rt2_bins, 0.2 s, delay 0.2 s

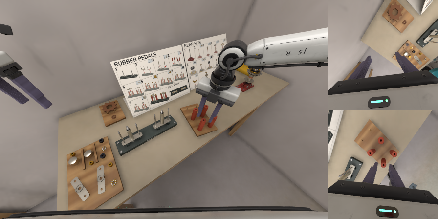R 445 -187 118, 0 0 -100, -59 -81 0, 42. L 434 453 228, 0 0 -100, -22 -97 0, 92. Base. Head -1 48. Camera 149 -1 498, 67 -1 -75, -2 -100 0

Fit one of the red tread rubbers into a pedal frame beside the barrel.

0 127 128 125 128 128 140 172 128 128 128 128 128 128 72 128 128 128 128 128
